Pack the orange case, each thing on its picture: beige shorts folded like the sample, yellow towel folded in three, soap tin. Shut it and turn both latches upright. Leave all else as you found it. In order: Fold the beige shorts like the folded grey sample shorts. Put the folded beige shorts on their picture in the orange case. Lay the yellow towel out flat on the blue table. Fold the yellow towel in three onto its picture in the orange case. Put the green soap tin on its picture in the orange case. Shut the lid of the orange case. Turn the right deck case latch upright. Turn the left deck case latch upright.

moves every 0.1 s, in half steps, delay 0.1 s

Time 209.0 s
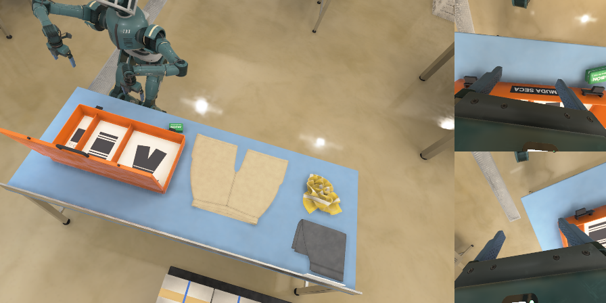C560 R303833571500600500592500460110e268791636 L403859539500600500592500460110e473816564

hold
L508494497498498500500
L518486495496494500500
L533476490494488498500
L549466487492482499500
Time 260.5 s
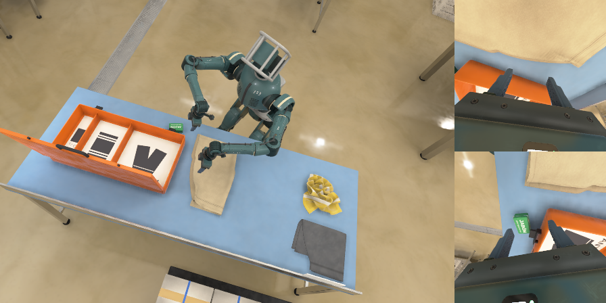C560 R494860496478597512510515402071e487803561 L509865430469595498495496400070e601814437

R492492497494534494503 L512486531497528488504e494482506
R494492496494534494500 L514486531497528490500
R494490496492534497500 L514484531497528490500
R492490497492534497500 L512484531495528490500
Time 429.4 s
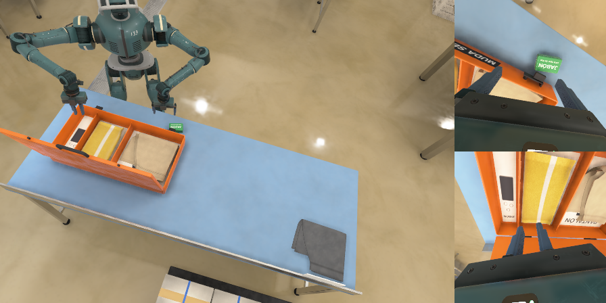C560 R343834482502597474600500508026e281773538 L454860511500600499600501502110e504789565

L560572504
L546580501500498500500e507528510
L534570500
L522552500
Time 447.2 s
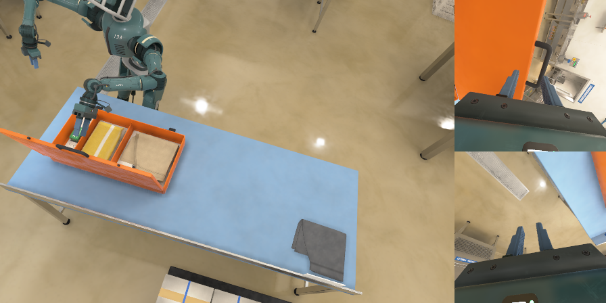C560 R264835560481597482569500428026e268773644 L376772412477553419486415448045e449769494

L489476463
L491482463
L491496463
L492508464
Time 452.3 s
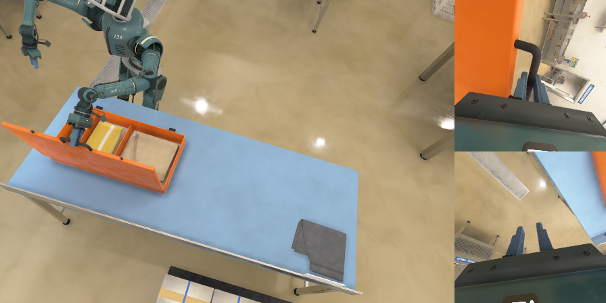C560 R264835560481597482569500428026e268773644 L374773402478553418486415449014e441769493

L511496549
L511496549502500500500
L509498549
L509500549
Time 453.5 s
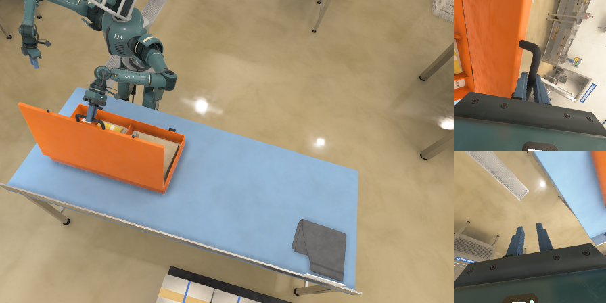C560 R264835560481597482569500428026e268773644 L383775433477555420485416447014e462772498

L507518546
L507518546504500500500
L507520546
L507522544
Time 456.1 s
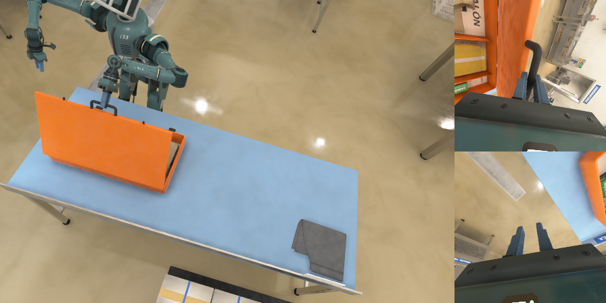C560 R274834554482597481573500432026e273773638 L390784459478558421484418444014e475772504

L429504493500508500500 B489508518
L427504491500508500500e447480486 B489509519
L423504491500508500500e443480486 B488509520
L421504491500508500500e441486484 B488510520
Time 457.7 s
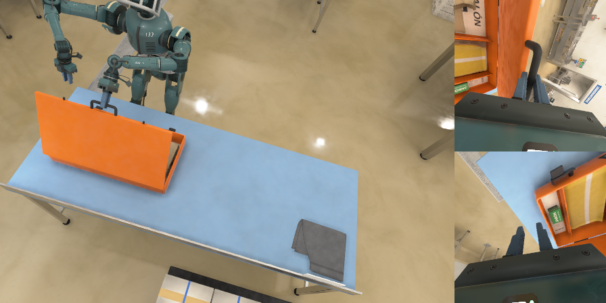C560 R317834536488597477588500452026e295773616 L389785460478558422484419444014e474763520

L441504490500506500500e448506502 B489508517
L447504490500506500500e450506503 B490508516
L451504491500504500500e452508503 B491507515
L457504491500504500500e456506503 B492507514
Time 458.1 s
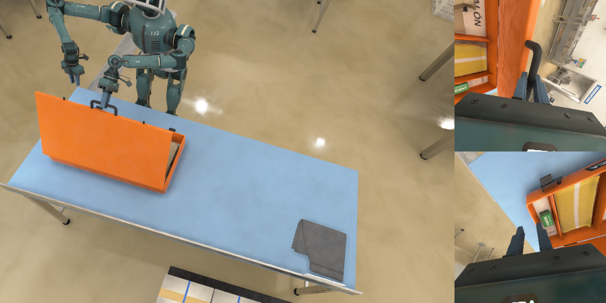C560 R327835533489597477590500457026e301773612 L389785460478558422484419444014e473764526

L463504489500504500500e460506503 B492506513
L467504490500502500500e464506504 B493505511
L475502490500502500500 B494504510
L481502489 B495504508
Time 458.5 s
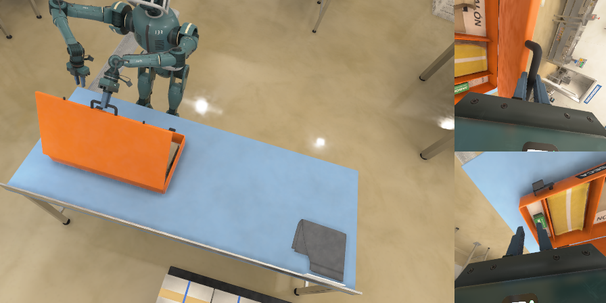C560 R334834531490597476592500460026e305773610 L389785460478558422484419444014e471765531

L487502491500500500500 B496503506
L495502490 B498502504
L499502492 B499501503
L505502492500498500500
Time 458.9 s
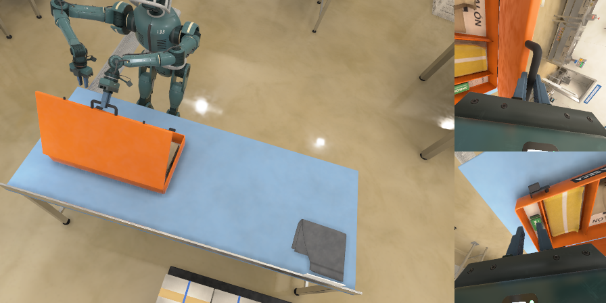C560 R338834531490597476592500462026e307773609 L389785460478558422484418444014e470766534

hold
L509502491
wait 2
R502500498498502498500 L502504504500500500500
R502498496496504496500 L505510508
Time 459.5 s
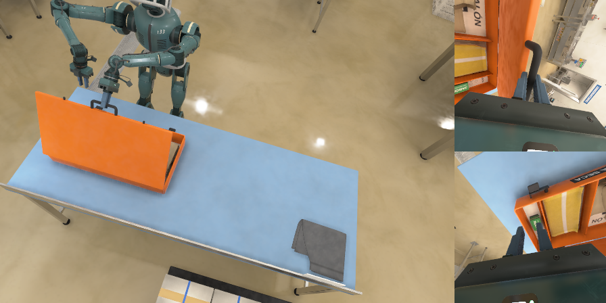C560 R338834531490597476593500462026e307773608 L389785460478558422484418444014e469766534

R502498496494506494500 L507516514
R500498496491508493503 L507524518
R502496494491510491500 L510528525
R502496494489512489500 L510532531
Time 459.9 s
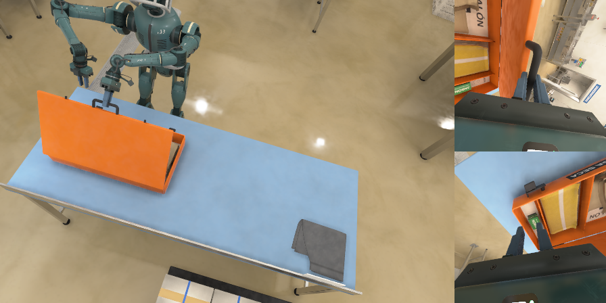C560 R339834530493596472591494458027e307774610 L390787464477557421485418445014e473766533

R502496494489514489500 L510534531
R502496494489514489500 L510534531
R501496492487512489500 L510536531
R501496492487512489500 L510536531e518500497
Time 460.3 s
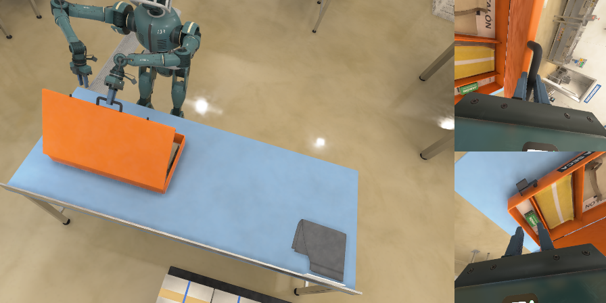C560 R340833529498593464585483450029e305776614 L393793471478557421484418445014e478767532

R502494494487512489500 L510536529e516498499
R502494494489512489500 L508534530
R502496494489512489500 L508536530
R501496492487512489503 L508536528500500500500
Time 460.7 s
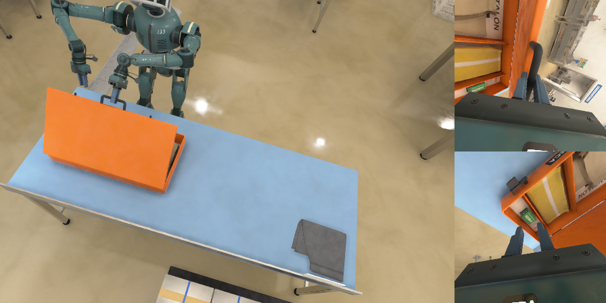C560 R340831528502590456579472445029e304778618 L395799479478558421485418445014e482767532

R500496494487512489500 L508536528
R500494494487512489500 L508536528
R502494494489512489500 L508538526
R502494494489512489500 L506538526
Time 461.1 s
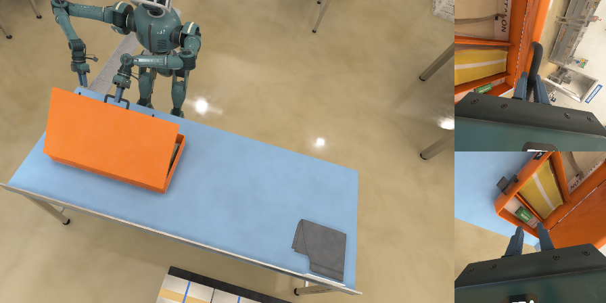C560 R340830527504585447570460441029e302780621 L397807486478557421485418445014e484769531

R500494494487512489500 L506538526
R500494494487514489500 L506538526
R500494494489514489500 L506538524
R502494494489512489500 L506538524e498508498
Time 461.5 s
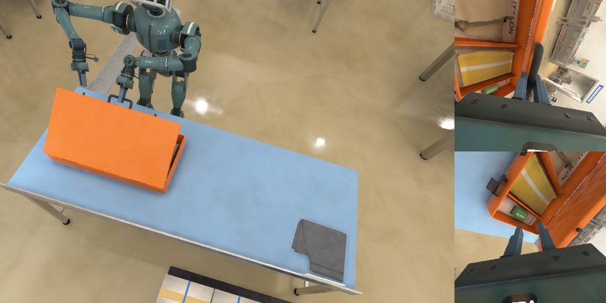C560 R341828526505579439561449439032e302782624 L399815492478558421485418445014e485772530

R500494494487512489500 L505538522
R500494494487512489503 L504538522
R500494494487512489500 L504540522
R500494494487512489500 L504540522
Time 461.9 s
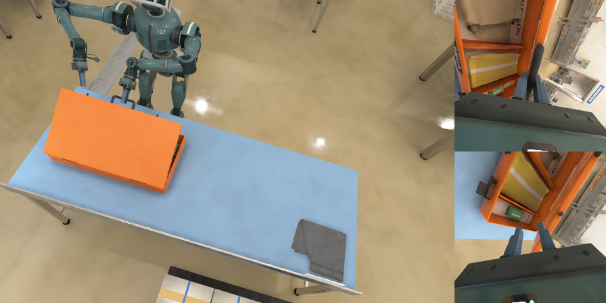C560 R341827524506573432550439439035e301784627 L400823497478558421485418444014e485774529

R500494496489512489500 L503538520
R500494496489512489500 L503540520
R500494494487512489500 L503540520
R500494496487512489503 L503540518
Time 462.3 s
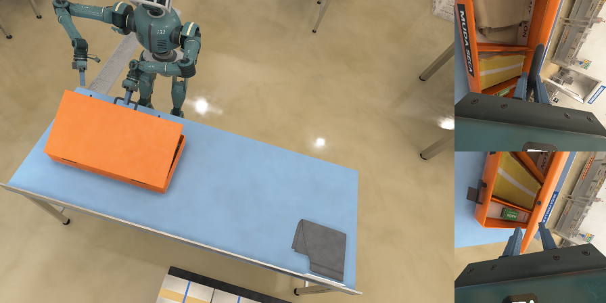C560 R341825523505566425539430441035e301786629 L402832502478558421485418444014e484779528

R500492496487512489500 L503540518e486518499
R500492496487512489500 L503540518e486518499
R500494496489512489500 L503540516e486524499
R500494496489514489500 L503542514e488522499
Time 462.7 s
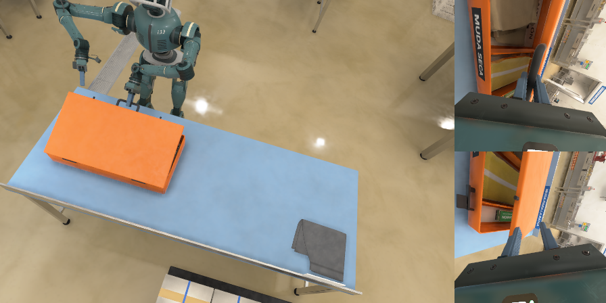C560 R341824522503558419528421445038e301788631 L403842506478558421485418444014e482784527

R500492496487514489500 L503540514e490524499
R500492496487512489500 L503540514e492526499
R498492496487512489500 L503544514e486528501
R498494496487512489500e500502500 L503544514500500498500
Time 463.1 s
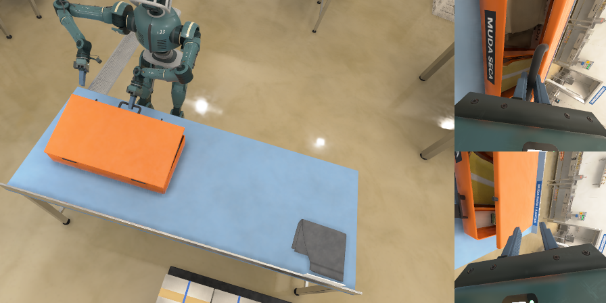C560 R341822521499550414515415450038e300789631 L403851508478557421485418445014e480789527

R500492498487512489500 L503540512
R502492498487512489500 L501542510
R500494498489512489500 L501540510
R498494496491510491503 L501532508
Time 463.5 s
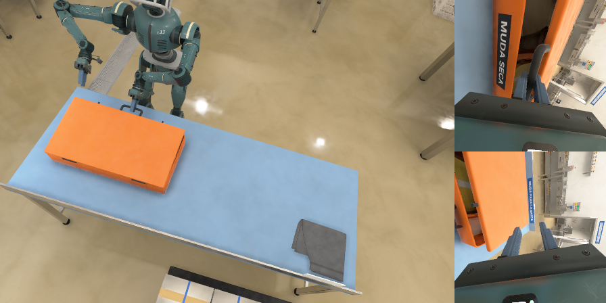C560 R341821521495542409504410458038e300789631 L404861511478557421485418445014e478795527

R500496498494506494500 L500524506
R500498500496504496500 L500516504
L500508504
hold
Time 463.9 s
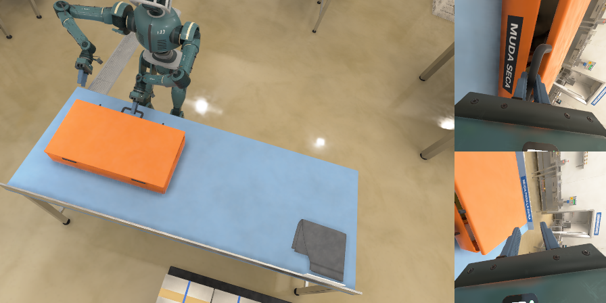C560 R341820520492538408497407462041e300790630 L404867511478557421485418445014e477800527

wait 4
L500498502
L500502502
L500506504
L500506504
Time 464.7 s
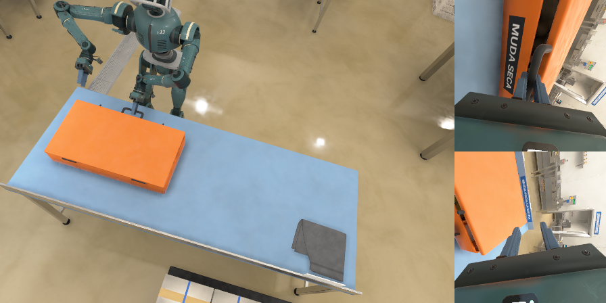C560 R341820520492538408497407462041e300790630 L404868511478558421485418444014e477800527

L500506504
L500506504
L500508504
L500508504
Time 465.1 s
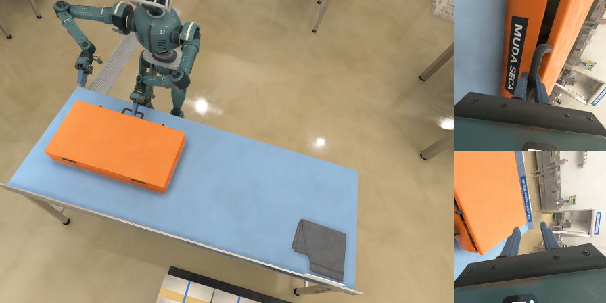C560 R341820520492538408497407462041e300790630 L404870512478557421485418445014e476802528

L500506504
L500506504
L500506504
L500506504
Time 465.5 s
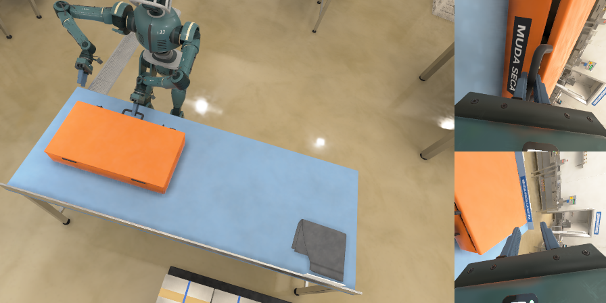C560 R341820520492538408497407462041e300790630 L404872512478557421485418445014e476803528

L500508504
L500508504
L500506504
L500506504
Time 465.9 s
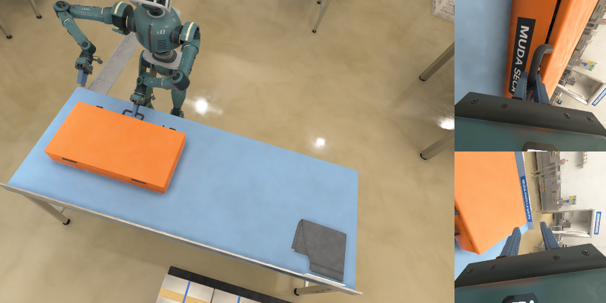C560 R341820520492538408497407462041e300790630 L404874512478557421485418445014e476804528

L500506504
L500508504
L500510506
L500498502
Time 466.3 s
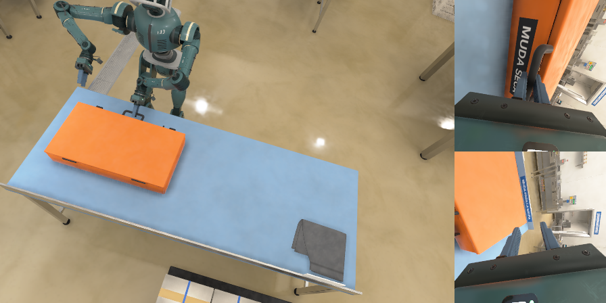C560 R341820520492538408497407463041e300790630 L404875512478557421485418445014e475805528

hold
hold
hold
hold
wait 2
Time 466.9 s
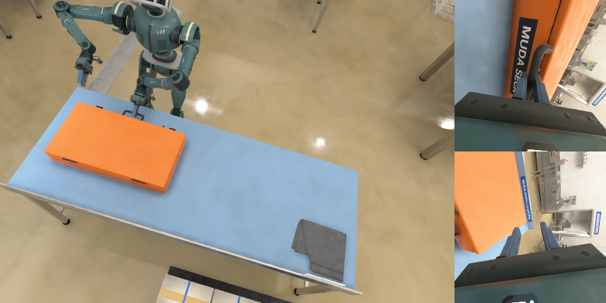C560 R341820520492538408497407462041e300790630 L404875512478558421485418444014e476805528

L498498500 B499500500
L498498496 B497500500
L497498492 B494500500
L495498488 B492500500
L495498484 B491500500
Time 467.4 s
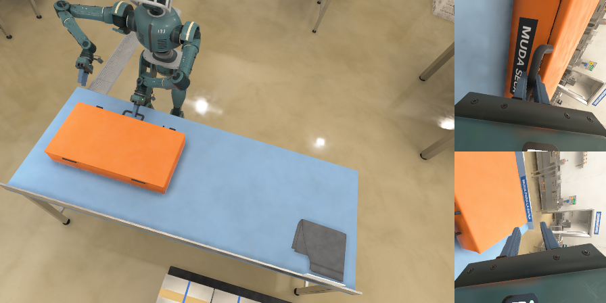C560 R341820521492538408497407462041e301790631 L404875512478558421485418444014e476805529

L495498482 B490500500
L495498478 B488500500
L494498476 B487500500
L492498474 B486500501
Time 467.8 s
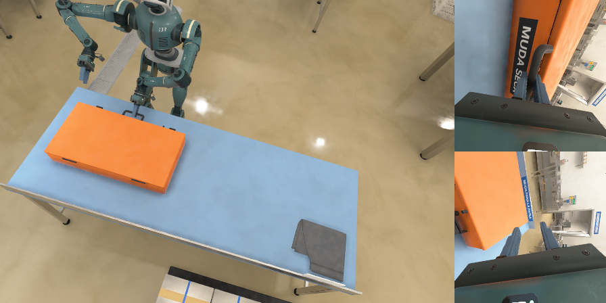C560 R342820526492538408497407462041e302790635 L404875512478558421485418444014e477805534

L492498472 B485500501
L494498470 B484500500
L494498468e494494500 B484500500
L494498470e492494501 B484500500
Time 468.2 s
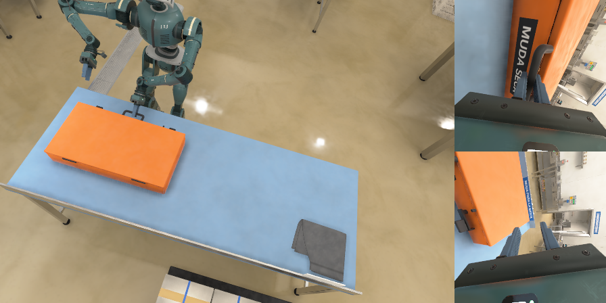C560 R344820533492538408497407462041e304790641 L404875512478558421485418444014e479805540

L494498470e494498500 B484500500
L496498470e496500500 B484500500
L496498472e496500500 B485500500
L496498474e496500500 B486500501
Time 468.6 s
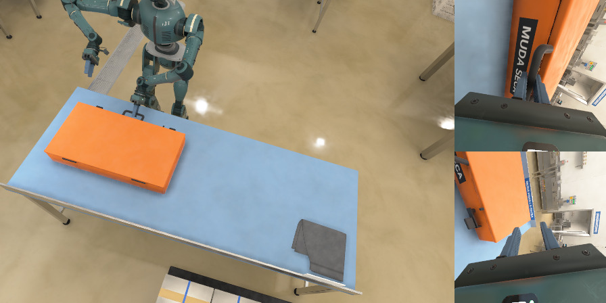C560 R346820539492538408497407462041e305790648 L404875512478558421485418444014e480804547

L496498476e494500500 B487500501
L498498478e496500500 B488500500
L501498482e498500500 B490500500
L501498484e498500500 B492500500
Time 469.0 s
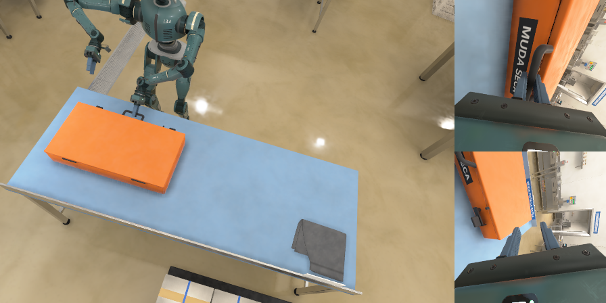C560 R347820544492538408497407462041e307790654 L404874512478558421485418444014e481804553

L501498488e498496500 B493500500
L501498490e498498500 B495500500
Le500498500 B497500500
hold
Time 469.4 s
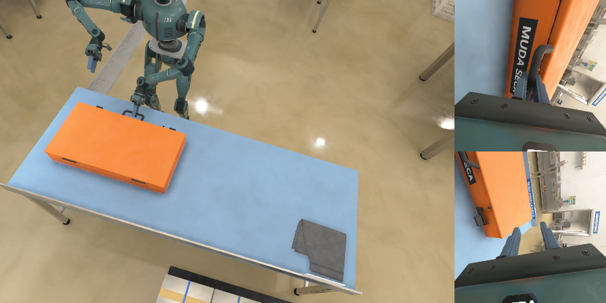C560 R348820547492538408497407463041e308790657 L404874512478558421485418444014e481804556

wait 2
L500496502500500500500
R500502502
R500506502e500508500 Le502500498
R500512500e498514502
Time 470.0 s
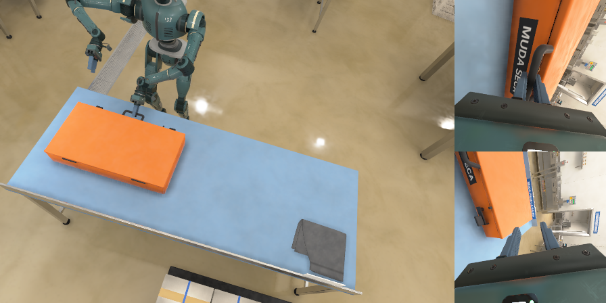C560 R348820547492538408497407462041e308790657 L404874512478558421485418444014e481804556

R500516500e500518500 Le506504498
R500518500e500518500 Le506504498
R500522502e500522500 L500494500e506506498
R500524502e500526500 Le506508498
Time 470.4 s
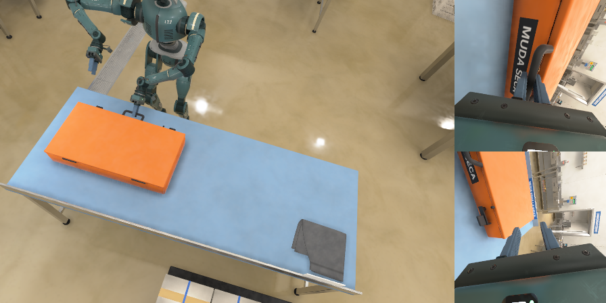C560 R348824547492538408497407462041e308793657 L404874512478558422485418444014e482805555

R500528502e500530500 Le508506495
R500532500e500534500 Le506510498
R502534500e500536500 Le508512497
R500536502e500536500 Le508512497
